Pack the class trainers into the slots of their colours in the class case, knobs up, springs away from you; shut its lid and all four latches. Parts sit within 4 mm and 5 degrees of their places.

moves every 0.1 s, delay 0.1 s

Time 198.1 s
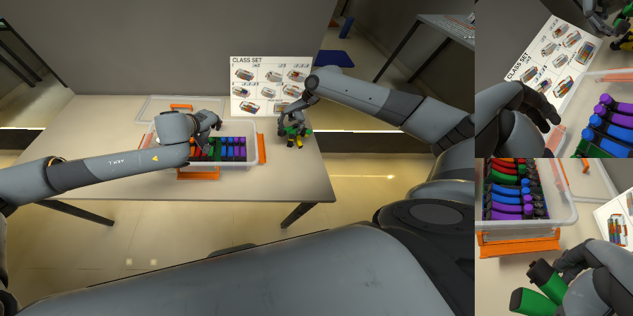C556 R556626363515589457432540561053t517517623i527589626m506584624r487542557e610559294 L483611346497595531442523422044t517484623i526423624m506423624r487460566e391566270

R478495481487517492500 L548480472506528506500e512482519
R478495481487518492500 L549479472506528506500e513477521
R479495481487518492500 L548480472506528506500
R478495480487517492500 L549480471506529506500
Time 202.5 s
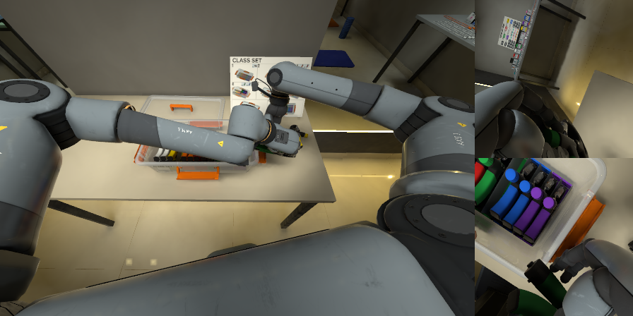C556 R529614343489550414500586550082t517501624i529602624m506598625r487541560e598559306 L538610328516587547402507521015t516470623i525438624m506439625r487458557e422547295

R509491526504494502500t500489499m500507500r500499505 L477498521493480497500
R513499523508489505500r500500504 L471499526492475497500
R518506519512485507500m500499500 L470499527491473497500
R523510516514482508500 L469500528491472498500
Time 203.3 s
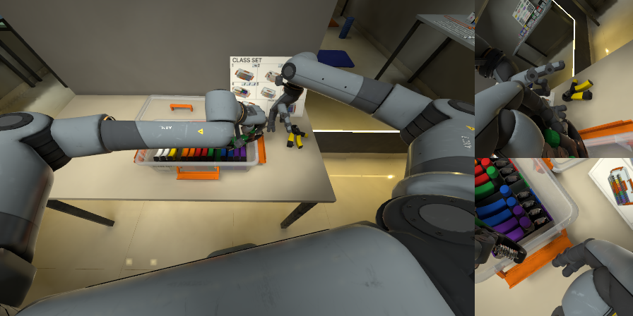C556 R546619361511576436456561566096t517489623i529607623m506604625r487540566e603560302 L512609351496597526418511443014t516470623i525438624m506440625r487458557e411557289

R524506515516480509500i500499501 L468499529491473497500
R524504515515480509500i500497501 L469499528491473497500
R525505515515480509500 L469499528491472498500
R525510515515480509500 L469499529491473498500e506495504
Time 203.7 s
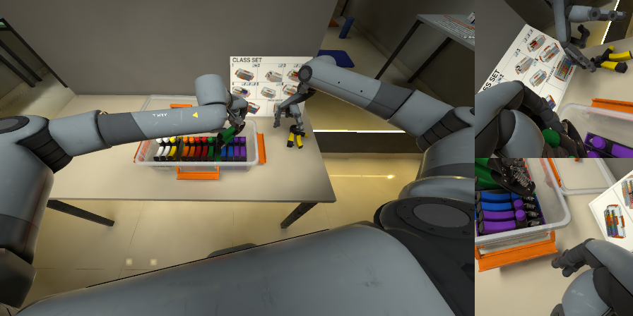C556 R557623369515590460429538560096t517490623i529602625m506604625r487540566e608560296 L498609363493599508450504414014t516470623i525438624m506440625r487458557e411558289

R525516515515480509500 L468499529491473497500t505469487i499515495r500499499e507494505
R525526515515480510500e504509493 L469500527491473497500
R526534515515480510500 L471501524492475498500
R525536515515481508500 L478505514494482499500
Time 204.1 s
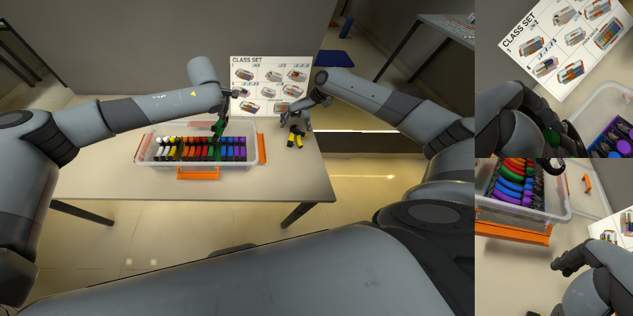C556 R569634377509599486410514541096t517490623i529601625m506604625r487540566e610564293 L484609375498600493488492401014t517470623i525438624m506440625r486457556e415557291

R522535514514483507500 L486510501496488499500
R517527510510487506500 L493512494498494500500
R510517505506491503500 L497509492
R505507502504495501500 L500504494
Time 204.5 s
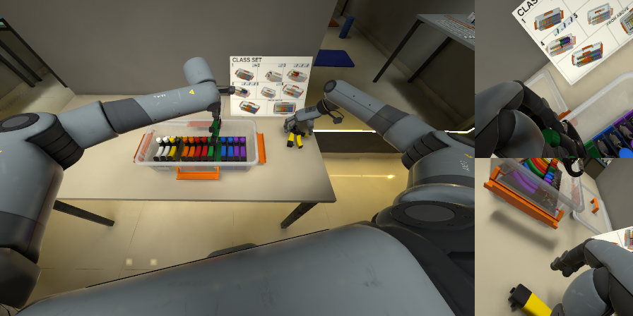C556 R576646381501600502403501523096t517490623i529601625m506604625r487540566e606573294 L480614374500599488499488401014t517470623i525438624m506440625r486457556e414559290

hold
hold
R500500500
hold
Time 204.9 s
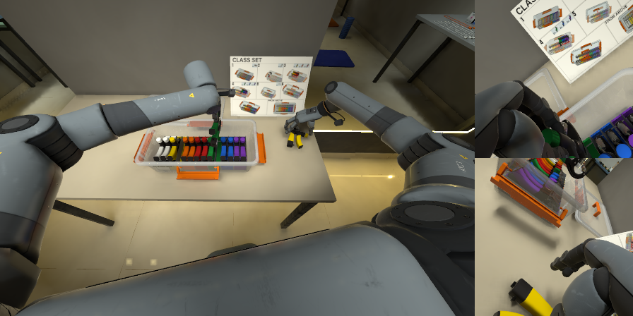C556 R576647382501600503402500521096t517490623i529601625m506604625r487540566e606573294 L480614373500599489499489401014t517470623i525438624m506440625r486457556e414559290

Rt500501501i500500499m500499500 L500500499
R499505500t500504501i500497500m500495500 L500504498499498500500
R500514500t500505501i500498499 L499510496499495501500
R500523501500499500500t500505501m500495500 L499518495500495501500
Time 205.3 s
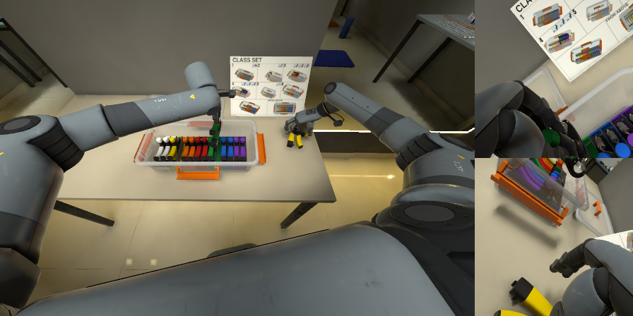C556 R576650382501600503402500521089t517493623i528596626m506601625r487540566e605575295 L480616372500599488503488401014t517470623i525438624m506440625r486457556e414560291

R500528502t500503500m500495500 L499525494501496501500
R500526501i500498499m500495500 L499529493502497501500
R500521500i500495500m500495500 L499529492504499500500e497514495
R500512500i499495500m500495500 L500528492505500500500e496513494
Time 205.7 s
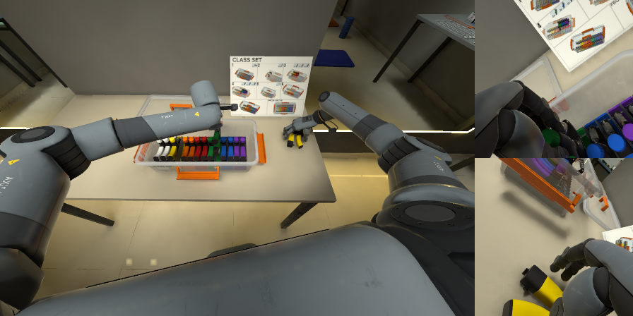C556 R576661382501600503402500520081t517497624i528594625m506595625r487540566e599580297 L480629369499600491507491401014t517470623i525438624m506440625r486457556e413566288

R500504500t500502499i499495500m500495500 L499525493506500500500e497515494
Rt500504500i500495500m500495500 L499523494507499500500e496515493
Rt500505500i499495500m500495500 L499521494509497500500e496516492
Rt500505500i499495500m500495500 L499517494508496499500e497515492
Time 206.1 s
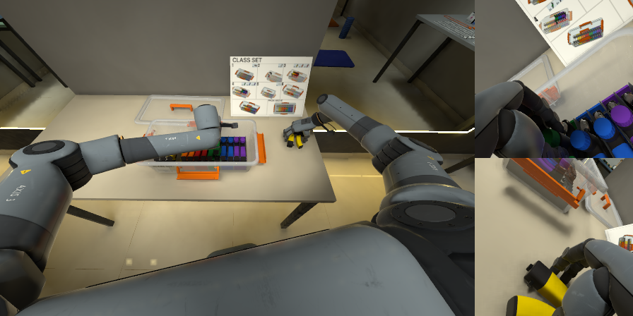C556 R576662382501600503402500520072t517500624i527588625m506588625r487540566e598581298 L479639367499600503509503400014t517470623i525438624m506440625r486457556e412573285

Rt500505500i499495500m500495500 L500515494506496499500e499514493
Rt500505500i500495500m500495500 L500512496504497500500e501510496
Rt500505500i500495500m500495500 L499509498e501506498
Rt500505500i500495500m500495500 L499504500t506469487m500518491e501503499
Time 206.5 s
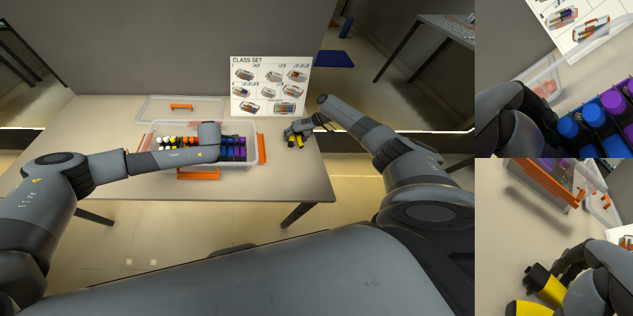C556 R576662382501600503402500520061t517505624i527583625m506582625r487540566e598581298 L479645366499600509513509401014t516470623i525438624m506439625r486457556e412577284

Rt500499500i500500501m500495500
Rt500503500i500499500m500499500
Rt501517499i499492499m500494498r500500499
Rt502531497i499486498m500488497r500500497
Rt502537494i499483498m500484496
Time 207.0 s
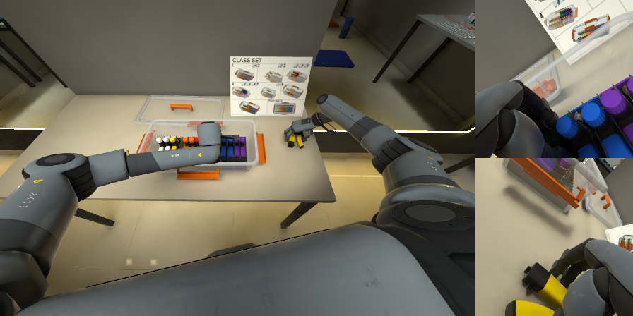C556 R577662382501600503402500520057t517507624i527582625m506579624r487540565e598581298 L479645366499600509513509401014t516470623i525438624m506439625r486457556e412578283

Rt502535494r500500497
Rt503535493i498481497m500482495r500500497
Rr500500497
Rr500500497
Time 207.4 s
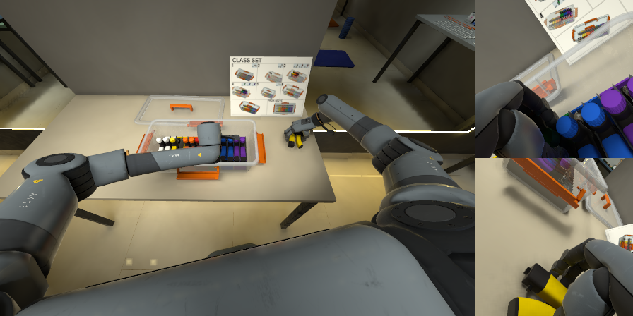C556 R576662382501600503402500520052t516511624i527580625m506578624r487540561e598581298 L479645366499600509513509401014t516470623i525438624m506439625r486457556e412578283

Lt507471489m500517491
Rr500501497 Lt503486496i499507498m500509496
R500499500 L500501499t499500500i500499500m500500501
R500495500 Lt500501500m500499500
R500490499r500501499 Lt500501500i500499500m500499500
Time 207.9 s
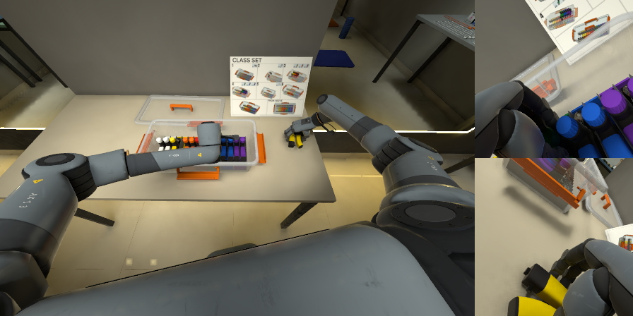C556 R576662382501600503402500520051t516511624i527580625m506578624r487541558e598581298 L479645366499600509513509401017t516471623i525437625m506438626r486457556e412578283

R500482499 Lt500502500i500498500m500498499
R499473500 L500500499t500503500i500497500m500497500
R500464500e515482495 L500497499t500509500i501491500m500488499r500502504
R500459499e516478495 L500492499t501515500i501488500m500486499r500503506
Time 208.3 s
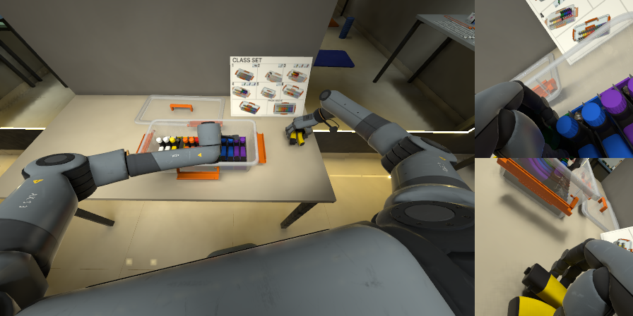C556 R576653382501600503402500521051t516511624i527580625m506578624r487542557e604575295 L479645366499600509513509401022t516474623i525434625m506435625r486457556e412578283

R498458498499501500500 L500482498t501509500i501491500m500490499r500502507
R496460496498503499500 L499470497m500496500r500501506e492485502
R492467493496506497500 L502461496501502500500t500499500r500500504e491480503
R487476489492509496500 L507457493502506501500r500500503e491479502
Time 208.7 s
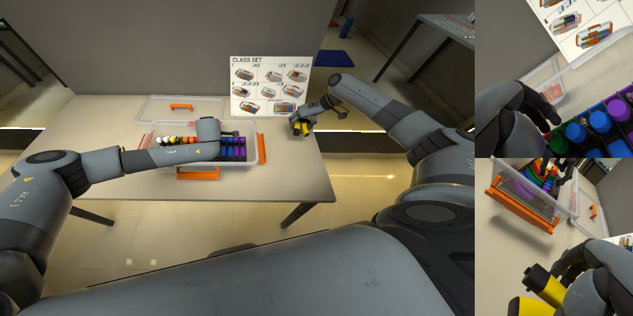C556 R575635381503600501403502524051t516511624i527580625m506578624r487542557e610566292 L479635365499600509513509401044t517484623i526423625m506423624r487460565e408572284

R482485485490513495500 L514462487503513503500e492482501
R479491483489516493500 L522472480505520505500e493485500
R477494481488516492500 L528479475506525506500e493487499
R477493481487516492500 L530480474506527506500e495487500
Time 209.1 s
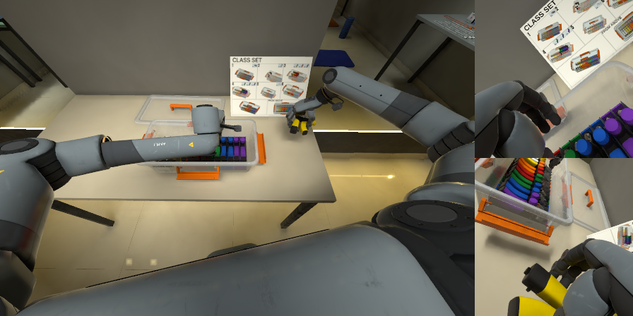C556 R567629374511598484411516542051t516511624i527580625m506578624r487542557e612561292 L487620358497599516489516402043t517483623i526423625m506423625r487460567e405565284

R478494481487517493500 L530482474506527506500e495487500
R479494482488517493500 L530482473506527505500e497486501
R479494482488517492500 L529482473506527506500
R478494481487517492500t505533493r500501499 L529481474506527506500
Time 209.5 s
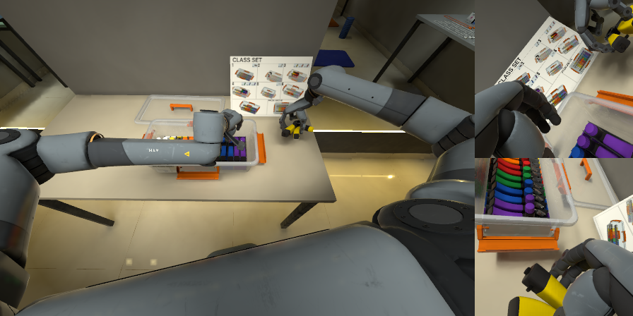C556 R558626365515592463427536558051t516511624i527580625m506578624r487542557e611559293 L500612347496596527449522417043t517483623i526423625m506423625r487460567e404558284

R478495481487517492500 L529482474506527505500
R478495482488517492500 L529482474506527505500
R478495482488517492500 L529481474506528506500e507475507
R479494482488517493500e495500505 L529481473507528506500e509471507
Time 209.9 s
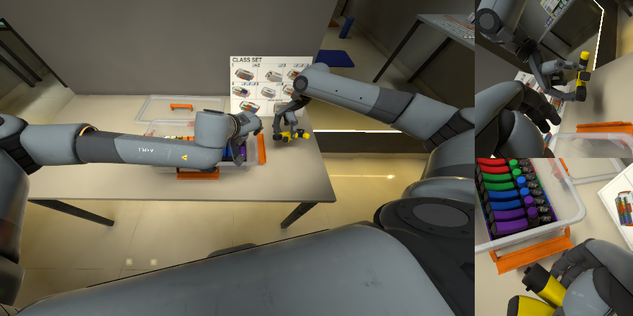C556 R548624356513581442449555566051t518511624i527580625m506578624r486543556e607559297 L514604336501593538418522448043t517483623i526423625m506423625r487460567e406550286

R480495481487517493500e491499510 L529482473507527505500
R480495481487517492500e490502510 L530482473506527505500
R479495481487516492500e490504509 L529481475506527506500
R479496480487516492500e491502508 L528481475506527506500
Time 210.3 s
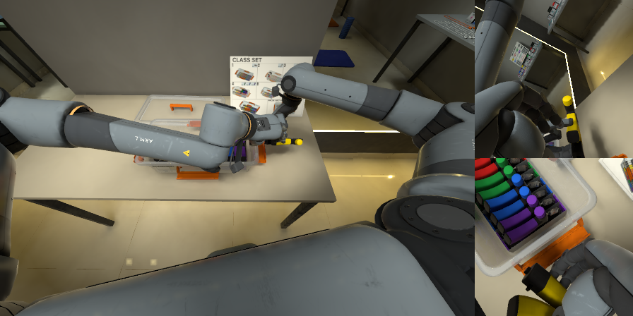C556 R539621347504567426473572564051t518511624i527580625m506578624r486543556e604560301 L527596324510589545402517489043t517483623i526423625m506423625r487460567e412536289

R481495482488516492500 L526490481505523505500
R484495484490514493500 L521502491504516503500
R487497487492511495500 L514511501502510502500
R491498493495507497500 L507514506
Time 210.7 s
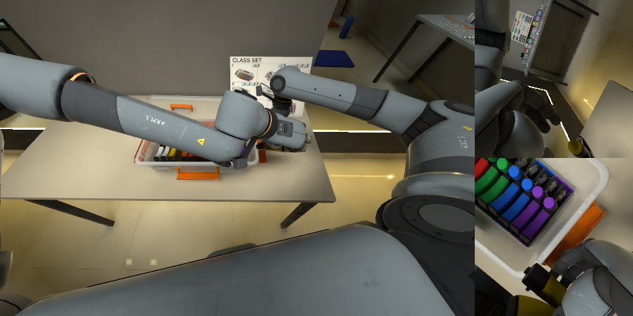C556 R530619339492553416495584554051t518511624i527580625m506578624r486543556e600561304 L538594318518586548403510520043t517483623i526423625m506423625r487460567e421527292

R495498497497504498500t502533493 L502511506
R498499498
L500500500
hold
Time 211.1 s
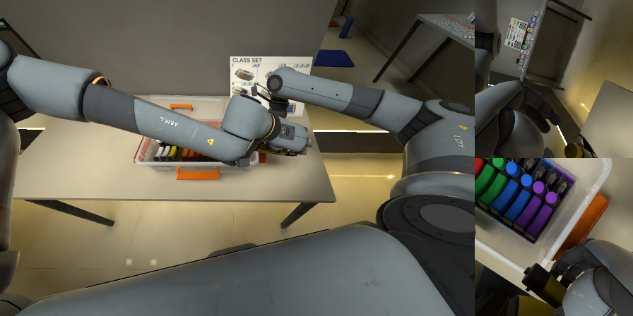C556 R528619337489550414500586550051t517511624i527580625m506578624r486543556e600561304 L539597320519586547403509522043t517483623i526423625m506423625r487460567e423529293

Li500501500
L500504501t500495500i500505500m500505500
L501510503501501501500
L502517506i500505500m500505500
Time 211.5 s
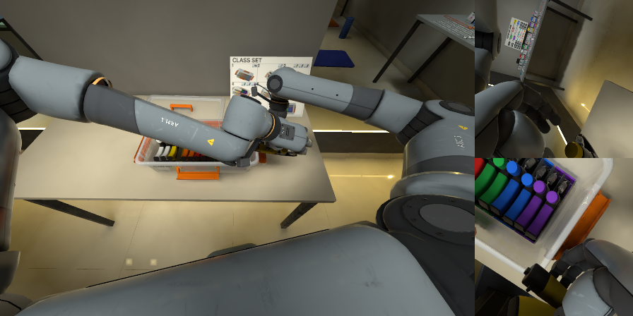C556 R529619338489550414500586551051t517511624i527580625m506578624r486543556e600561304 L539599320519586547403509522038t517481623i526426625m506425625r487460567e423530293

L504522509501501501500t500497500i500505500m500505500
L504522511t500497500i500505500m500505500
L504519510t500497500i500505500m500505500
L502512507t500497500i500505500m500505500
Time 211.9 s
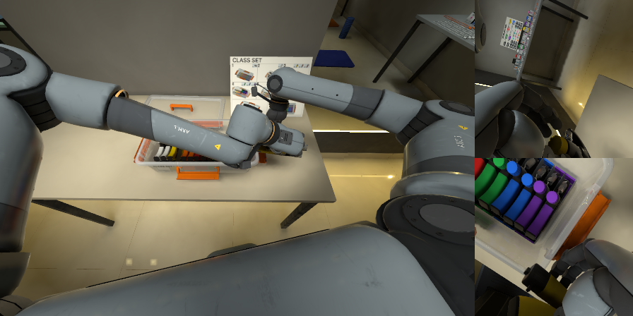C556 R528619338489550414500586551051t517511624i527580625m506578624r486543556e600561304 L541607325518586548403507523028t517477623i525432625m506432625r487460567e426537296

L500505503t500497500i500505500m500505500
L500501500t500497500i500505500m500505500
Lt500497500i499505500m500505500
Lt500496501i500501500m500501500
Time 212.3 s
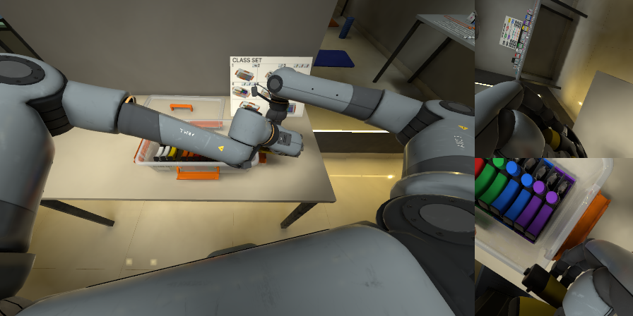C556 R529619338489550414500586551051t516512624i527580625m506578624r486543556e600561304 L541610326518586548403507523020t517474623i525437625m506437625r487460567e427539296

Lt500495500
Lt500492498i500506498m500505498r500500499
Rt506532493 Lt501481494i499513496m500512495r500500497
Lt503471488i498519493m500517492
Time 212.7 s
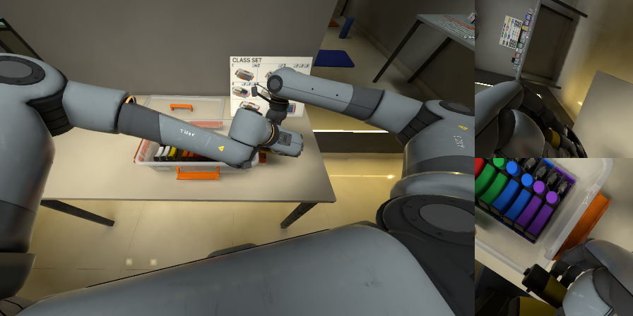C556 R529619338489550414500586551051t516512624i527580625m506578624r486543556e600561304 L541610326518586548403507523016t517472623i525439625m506439625r487460565e427539296

Lt504469487m500517492r500500497
Lt504468487i498518493m500517492r500500497
Lr500500497
Rt505531494 Lr500500497
Rt502515498i499492499m500492498 Lr500500497
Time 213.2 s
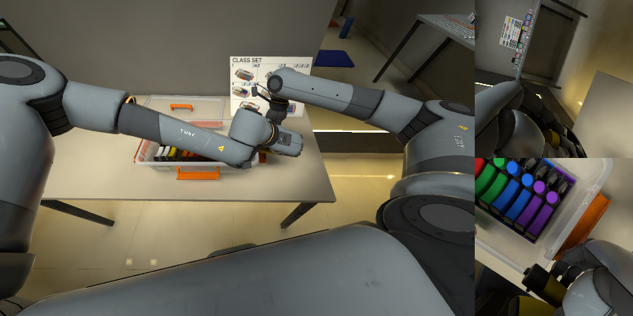C556 R529619338489550414500586551051t517512624i527580625m506578624r486543556e600561304 L541610326518586548403508523014t517471623i525440625m506439625r487460561e426539296

Rt500499500i500501500m500500501 L500500500
R500498499m500501500 L500499500r500499498
Rt500501500i500499500 L500498500
Rt500501500i500499500m500500499 L500497500
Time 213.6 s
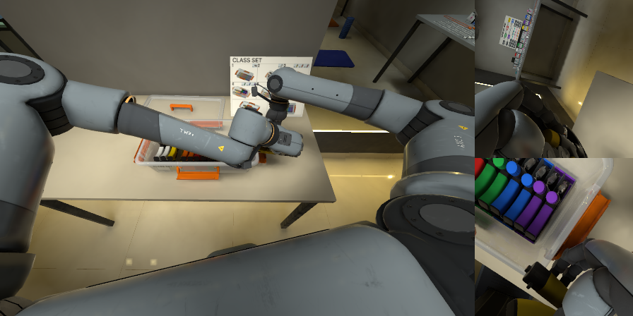C556 R529618338489550414500586551059t516508624i527585625m506582625r486543556e600561304 L541609326518586548403507523014t517471623i525440625m506439625r487459558e427538296

R500498500t500499500i500501500m500501500 Lm500518491r500499499
R500497501t500494500i501506500m500507500r500498504 L500498500
R500496504t501490500i501510500m500512500r500499505
R501494508t501494500i501509500m500509500r500499505 L500499500
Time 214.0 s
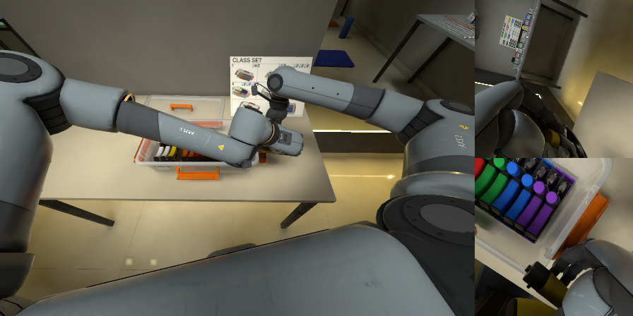C556 R529617338489550414500586551067t516504624i527589625m506587625r487542558e600560304 L541609326518586548403507523014t517471623i525440625m506439625r487458557e427538296

R502491512t500498500i500502500m500504500r500499506
R502489517t500501500i500497500m500499500r500499505 L493499504499497499500
R503488522501500500500t500501500r500499504 L483499509498492499500
R505488526503499500500t500501500 L470499516495485498500
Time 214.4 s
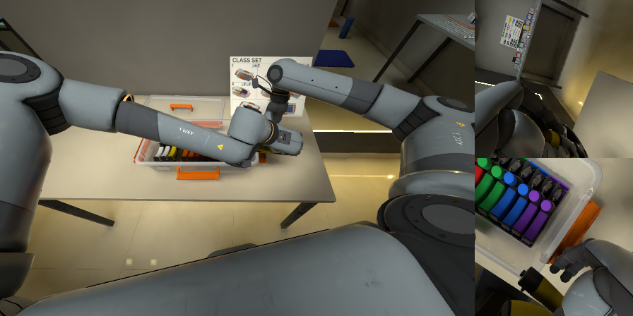C556 R529614344489550414500586550076t517500624i528593625m506593625r487541565e596559307 L539609327517586548402509520014t517471623i525440625m506439625r487458557e423539295

R507490529506498500500 L457498522493479498500
R509492532508498500500 L449499526491476498500
R512493534511497500500 L447499527491474497500
R514494536513496501500 L446500528491473497500
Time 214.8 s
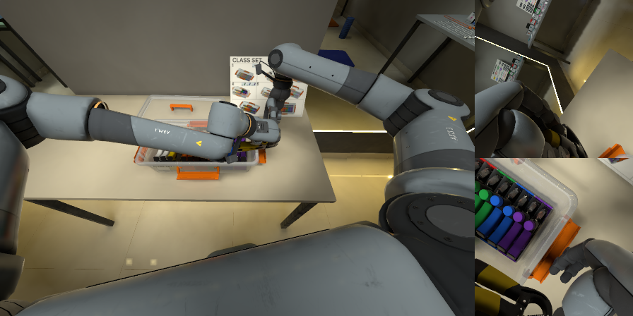C556 R533610358491558419498581558074t517501624i528592625m506592625r487540566e593558310 L519608337506591541402513486014t517471623i525440625m506440625r487458557e409543288

R515495537513496501500 L446500529491473497500e476498483
R515495536513496500500 L447500529491474498500
R516495535514496500500 L447500529491474498500
R519496532515496501500 L446500529491473497500
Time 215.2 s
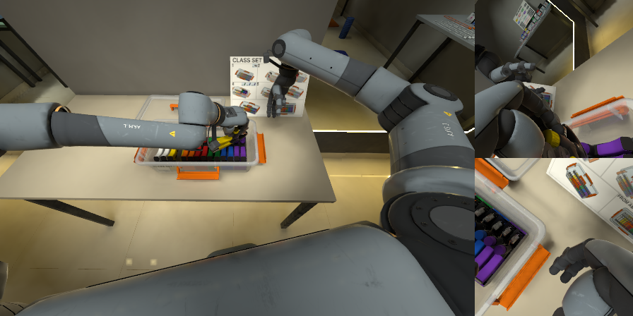C556 R540608375495573431493568573074t517501624i528592625m506592625r487540566e590557312 L495609350496596528416512446014t517471623i525440625m506440625r487458557e399542281

R522495527517496501500e511493495 L446499529491474498500
R525494522518495501500 L446499528491474498500
R528494518519494501500 L446499528491473498500e495493494
R529495511519495501500 L446499529491473498500e499493498
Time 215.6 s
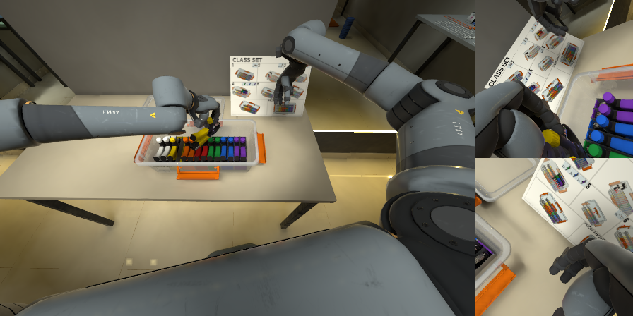C556 R550606387499588452487547587074t517501624i528592625m506592625r487540566e597554307 L470609362493599511446506416014t517471623i525440625m506440625r487458557e395540277

R528495504519495501500 L445499529491474497500e501494500
R527496494519495501500 L447500527491475497500
R525496484518495501500 L450501524491476498500
R522496480516495501500 L461504515493481499500
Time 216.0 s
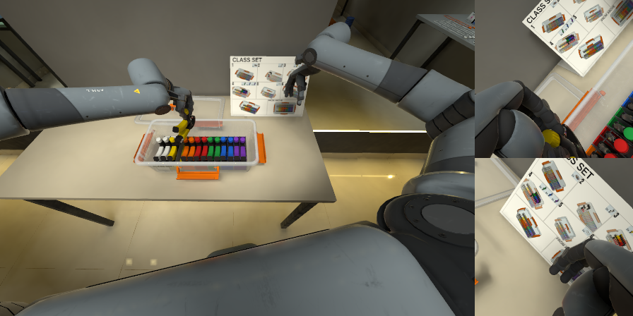C556 R563604389501598479479520596074t517501624i528592625m506592625r487540566e612550292 L447609374497600494482494402014t517471623i525440625m506440625r487458557e396539278

R518496481514496502500 L474510502496487500500
R512498485510497501500 L487511494499493500500
R508499490506498501500 L495509492500498500500
R504500495 L499506495
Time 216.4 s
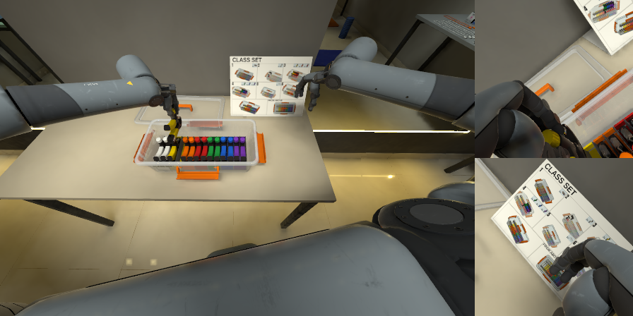C556 R570603382500600499473501596074t517501624i528592625m506592625r487540566e619542280 L437613375500599489500489401014t517471623i525440625m506440625r487458557e395541277

R501500499500500500500
hold
R501500500
L500499499
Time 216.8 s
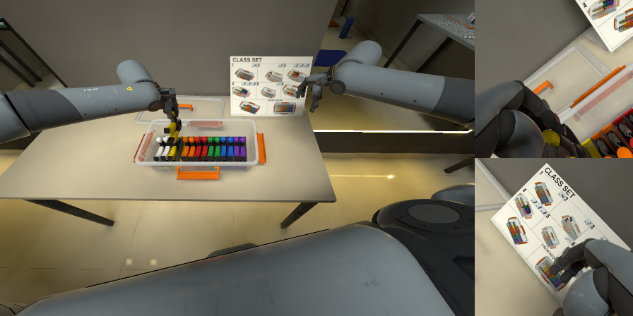C556 R570603382500600500473500596074t517501624i528592625m506592625r487540566e620542279 L436614374500599489499489401014t517471623i525440625m506440625r487458557e394541276

L500502497
L501508496501501500500
L501516494502501500500
L501523492503501500500
